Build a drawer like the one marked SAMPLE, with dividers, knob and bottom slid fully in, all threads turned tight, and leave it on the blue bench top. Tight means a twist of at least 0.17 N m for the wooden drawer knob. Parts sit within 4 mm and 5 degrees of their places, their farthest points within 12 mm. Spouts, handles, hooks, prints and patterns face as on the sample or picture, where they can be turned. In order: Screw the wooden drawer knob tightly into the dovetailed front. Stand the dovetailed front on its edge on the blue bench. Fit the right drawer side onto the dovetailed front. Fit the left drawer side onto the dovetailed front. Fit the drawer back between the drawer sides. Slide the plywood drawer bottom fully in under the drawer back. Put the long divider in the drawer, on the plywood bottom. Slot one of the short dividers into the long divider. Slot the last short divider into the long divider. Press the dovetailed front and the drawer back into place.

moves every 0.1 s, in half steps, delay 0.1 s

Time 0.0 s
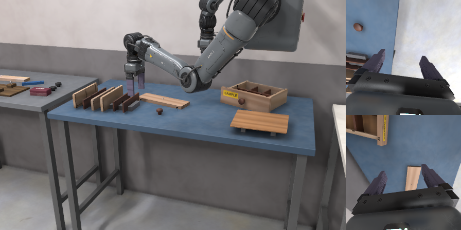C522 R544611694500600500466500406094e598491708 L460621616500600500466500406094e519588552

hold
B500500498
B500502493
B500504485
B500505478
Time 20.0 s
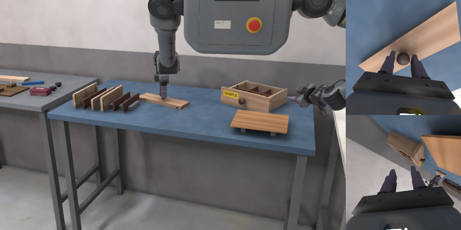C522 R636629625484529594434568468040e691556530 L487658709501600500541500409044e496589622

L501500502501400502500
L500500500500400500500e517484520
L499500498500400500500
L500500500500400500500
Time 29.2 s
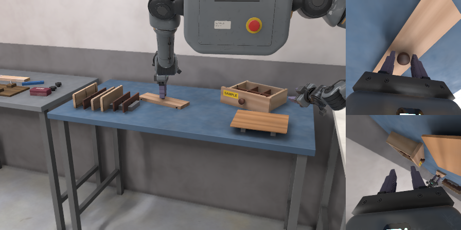C522 R636629625484529594434568468040e691556530 L487658709500600500504500400043e494591620

L501500502500400500500
L499498503500400500500
L500498500498400501500
L500500500498400501500
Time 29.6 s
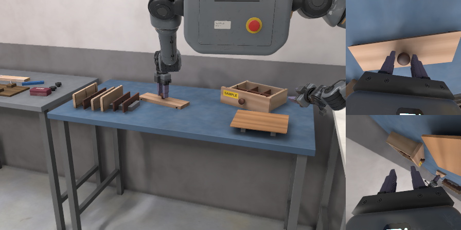C522 R636629625484529594434568468040e691556530 L487658710501600500574500432043e498587625

L500500500501400502500
L500500500501400502500e517478520
L499500498498400501500
L500500500498400501500
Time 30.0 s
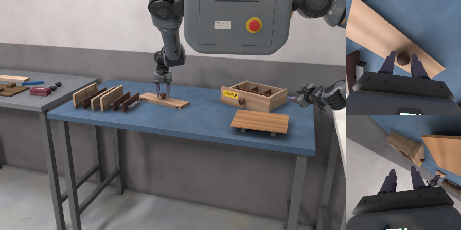C522 R636629625484529594434568468040e691556530 L487658709500600500600500504043e502582630

L503500501500424500500
L502500499500466500500
hold
hold
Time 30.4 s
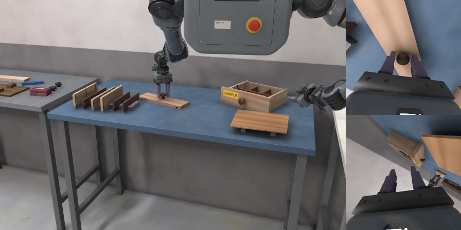C522 R636629625484529594434568468040e691556530 L487658709500600500592500538043e504578633

L499498503500500500460
L498500501500500500460
L500500500500500500460
hold
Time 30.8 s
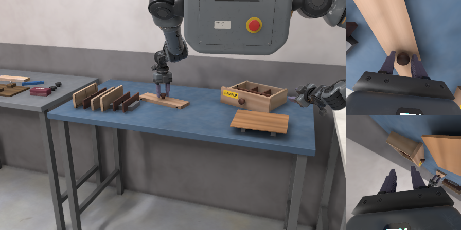C522 R636629625484529594434568468040e691556530 L487658709500600500592500539033e504578633

L500500500500502500467
L500500500
L500502500500508500500
L500504500500520500500
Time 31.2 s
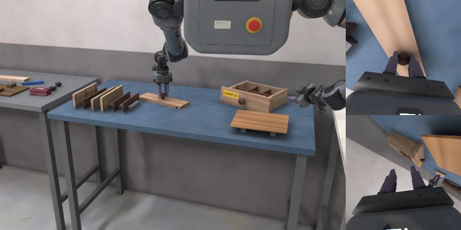C522 R636629625484529594434568468040e691556530 L487658709500600500593500536030e504578633

L500506500500546500500
L500506500500578500500e486528477
L499506498500596500500
L499506498500602500500
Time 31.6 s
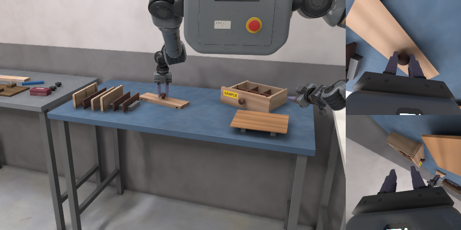C522 R636629625484529594434568468040e691556530 L487658710500600500599500484030e501583629

L499506498500604500500
L497506499500602500500
L497506497500602500500
L499506496500604500500
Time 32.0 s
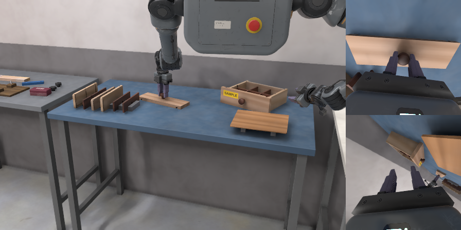C522 R636629625484529594434568468040e691556530 L487658710500600500559500419030e497588624

L499506496500604500500
L499506498500602500500
L499506498500602500500
L497506499500602500500
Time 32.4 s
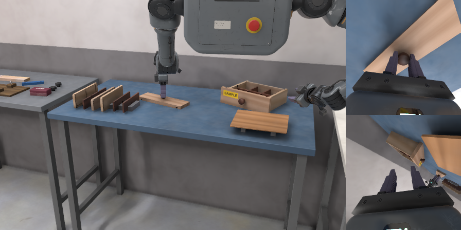C522 R636629625484529594434568468040e691556530 L487658710500600500485500401030e493591621

L497506499500602500500
L497506499500604500500
L499506498500604500500
L499506498500602500500
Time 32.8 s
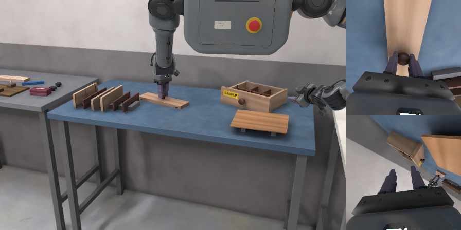C522 R636629625484529594434568468040e691556530 L487658710500600500419500441030e490591620

L499506498500602500500e475492508
L499506498500602500500
L499506498500604500500
L499506498500604500500
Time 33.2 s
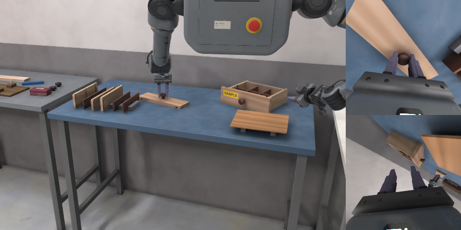C522 R636629625484529594434568468040e691556530 L487658710500600500401500515030e485589623

L499506498500602500500
L499506498500602500500
L501506497500604500500
L501504497500604500500
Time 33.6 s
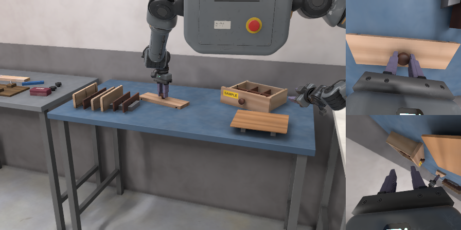C522 R636629625484529594434568468040e691556530 L487658710500600500441500581030e480584627

L501504497500602500500
L501504497500602500500
L501504497500602500500
L499504498500602500500
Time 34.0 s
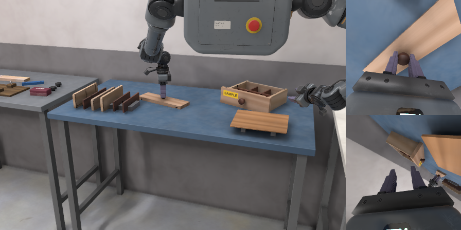C522 R636629625484529594434568468040e691556530 L487658710500600500516500599030e476577633

L501504496500600500500
L501504496501600502500
L499504498500602500500
L499504498500602500500
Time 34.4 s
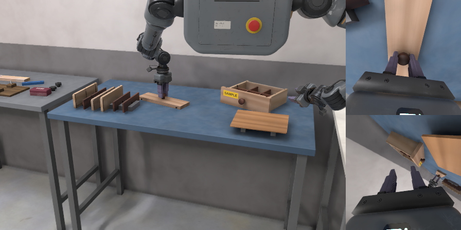C522 R636629625484529594434568468040e691556530 L487658710500600500581500559030e475571636

L499504498500600500500
L499504498500600500500
L499504498500578500500
L499504498500536500500
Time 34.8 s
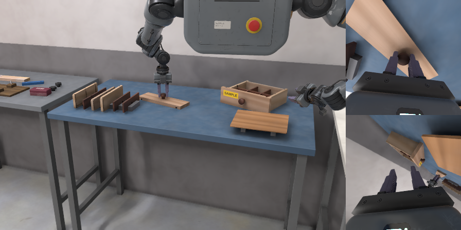C522 R636629625484529594434568468040e691556530 L487658710500600500600500492030e475568639

hold
L499504496500500500500
hold
hold
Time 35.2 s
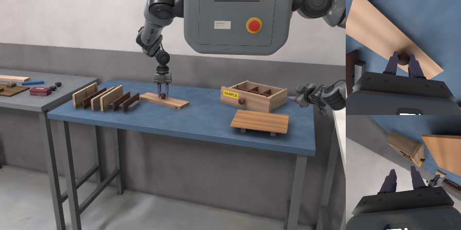C522 R636629625484529594434568468040e691556530 L487658710500600500599500488030e474568639

L499504498
L499504498500498500513
hold
hold
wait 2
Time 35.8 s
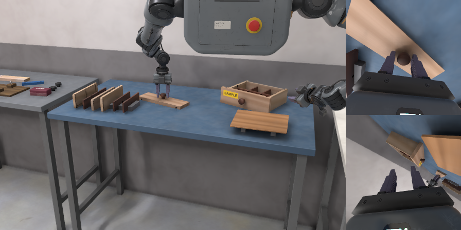C522 R636629625484529594434568468040e691556530 L487659709500600500599500488043e474568639

hold
L501498502500492500500
L501498502500478500500
L501496502500454500500
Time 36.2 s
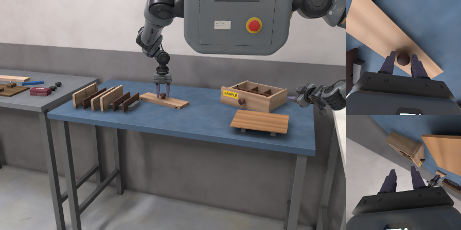C522 R636629625484529594434568468040e691556530 L487659710500600500600500496043e475568639

L501498502500424500500e500518487
L500500500500406500500
L501502497500400500500
L500500500501398502500
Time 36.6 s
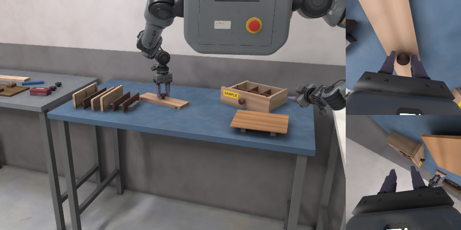C522 R636629625484529594434568468040e691556530 L487658710500600500580500559043e475572636

L501500502500398500500
L501500502500398500500
L500502500500398500500
L500500500500400500500
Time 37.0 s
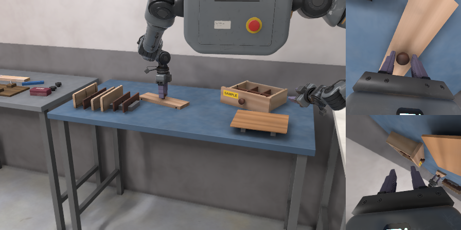C522 R636629625484529594434568468040e691556530 L487658710500600500514500599043e476576633

L499500498500400500500e515530476
L500500500500398500500
L499502498500398500500
L500500500500400500500
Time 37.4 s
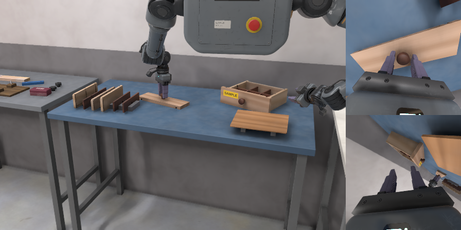C522 R636629625484529594434568468040e691556530 L487658710500600500440500580043e480583628

L500500500500400500500
L501500502501400502500
L500500500501400502500
L502500499500400500500
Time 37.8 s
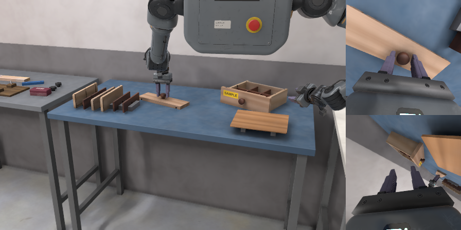C522 R636629625484529594434568468040e691556530 L487658710500600500401500514043e485588623

L500500500500400500500
L500500500500400500500
L500500500500400500500
L501500502501400502500
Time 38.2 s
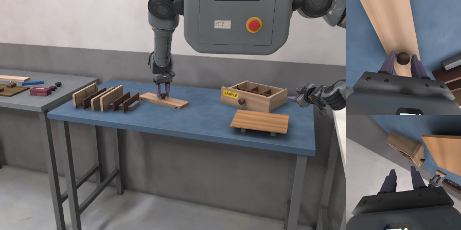C522 R636629625484529594434568468040e691556530 L487658710501600500420500440043e489591620

L501500502501400502500
L500500500500398500500
L500500500500398500500
L500500500501400502500
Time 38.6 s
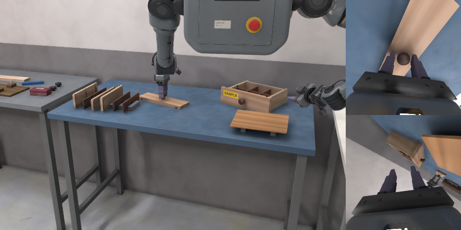C522 R636629625484529594434568468040e691556530 L487658710501600500487500401043e493590621

L500500500501400502500
L500500500500400500500
L500500500500400500500e516488516
L501500502500400500500
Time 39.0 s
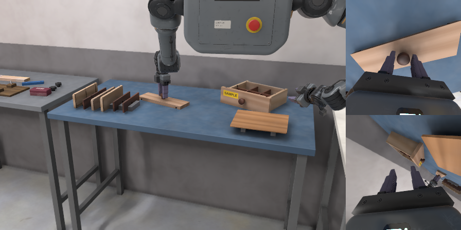C522 R636629625484529594434568468040e691556530 L487658710500600500560500420043e497588623

L500500500500400500500
L500500500498400501500
L500500500498400501500e516474524
L500498500500400500500
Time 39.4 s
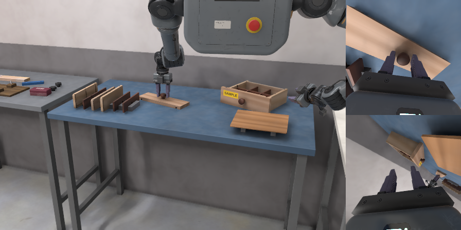C522 R636629625484529594434568468040e691556530 L487658710501600500599500486043e501583629

L499500498500400500500
L502500499498422501500
L501500502499464503500
hold
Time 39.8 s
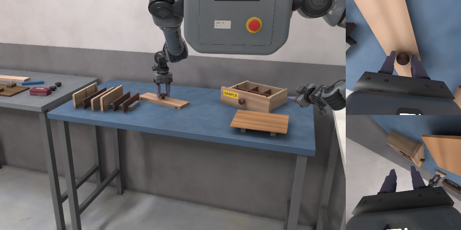C522 R636629625484529594434568468040e691556530 L487658710500600500591500541043e504578633

hold
L500500500500502500460
L500500500500502500460
L499500498500500500460
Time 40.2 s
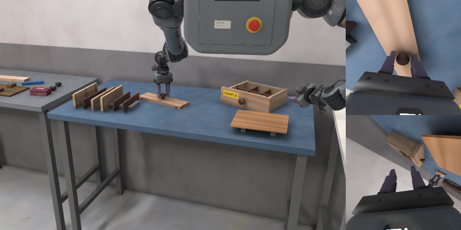C522 R636629625484529594434568468040e691556530 L487658710500600500592500540043e504578633

hold
L500500500500500500465
hold
L501504502500508500500
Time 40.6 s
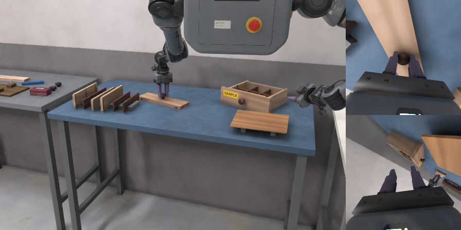C522 R636629625484529594434568468040e691556530 L487658710500600500591500541031e504578633

L501508502500522500500
L500512500500546500500
L499512498500574500500e486528477
L499512496500592500500e482536470
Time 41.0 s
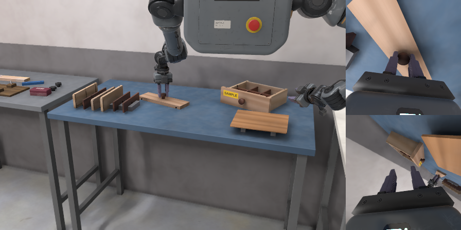C522 R636629625484529594434568468040e691556530 L487659710500600500600500507030e502581630

L499512496500598500500e481532473
L499512496500598500500
L499512496500598500500
L499512496500598500500
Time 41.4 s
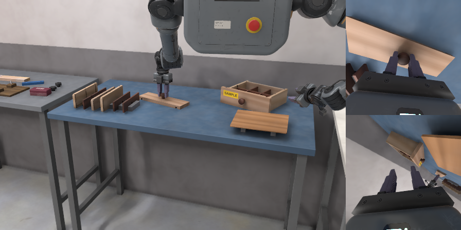C522 R636629625484529594434568468040e691556530 L487659710500600500578500438030e498587625

L498512494500598500500
L498512494500598500500
L498512494498598501500
L498512494499598503500
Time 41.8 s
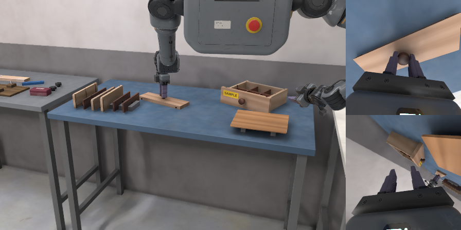C522 R636629625484529594434568468040e691556530 L487659710501600500515500401030e494590622

L498512494501598502500
L498512494500598500500
L498512494500598500500
L498512494501598502500
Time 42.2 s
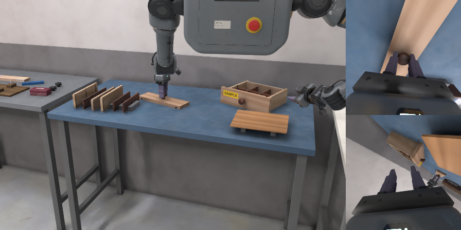C522 R636629625484529594434568468040e691556530 L487659710501600500444500417030e491591621

L498512494501598502500
L498512494500576500500
L498512494500536500500
hold
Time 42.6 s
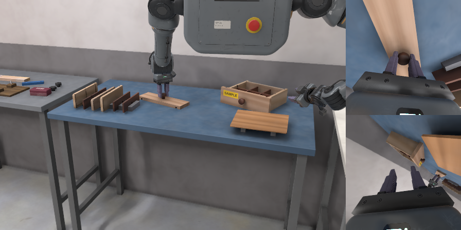C522 R636629625484529594434568468040e691556530 L487659710500600500410500457030e488590621

hold
L498512494500516500500
L498512494500534500500
L498512494500556500500
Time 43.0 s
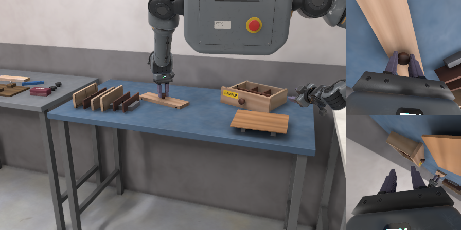C522 R636629625484529594434568468040e691556530 L487659710500600500405500469030e488590621

L498512494500576500500e477488514
L498512494500586500500
L498512494500582500500
L500512494498550501500
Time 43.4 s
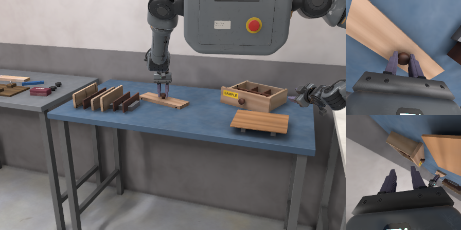C522 R636629625484529594434568468040e691556530 L487659710500600501404500528030e483587624

hold
hold
L498512494500516500500
L498512494500534500500
